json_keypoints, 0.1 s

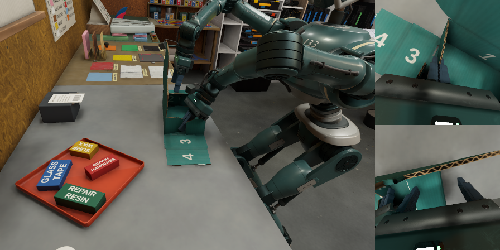R 526 -98 106, 20 3 -98, 7 -100 -2, 90. L 505 91 23, 55 18 -82, 31 -95 0, 2. Base. Camera 575 746 460, -11 -83 -54, -99 8 9
{"right": {"points": [502.8, -102.2, 223.6, 522.6, -43.6, 107.1, 530.3, -153.0, 105.0]}, "left": {"points": [439.2, 69.1, 121.2, 508.4, 80.7, 23.2, 501.5, 101.4, 23.3]}, "base": [0.0, 0.0, 0.000]}

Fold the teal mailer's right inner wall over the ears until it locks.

{"right": {"points": [501.5, -100.7, 186.8, 526.7, -50.5, 71.7, 533.7, -139.8, 69.2]}, "left": {"points": [440.0, 68.5, 105.3, 510.3, 81.1, 8.4, 504.0, 100.1, 8.3]}, "base": [0.0, 0.1, 0.001]}
